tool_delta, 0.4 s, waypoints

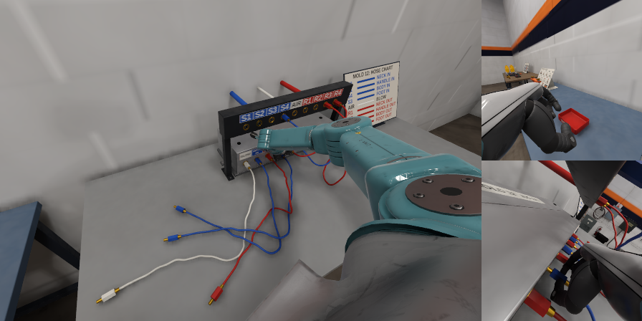R 180 577 662, 4 97 24, 85 -16 50, 4, tips 17 33 107, 18 59 108, 7 46 62. L -588 386 -139, -29 71 64, 95 25 15, 17, tips 17 -25 106, 17 -70 107, 6 -44 74. Base. Head -42 42. Camera 1449, 0 67 74, 100 0 0

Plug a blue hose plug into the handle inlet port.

R505498499500500500496t503523486i505478483m500500500 L500500500500500500499t500500500i500500500m500500500 B500500500 E501500
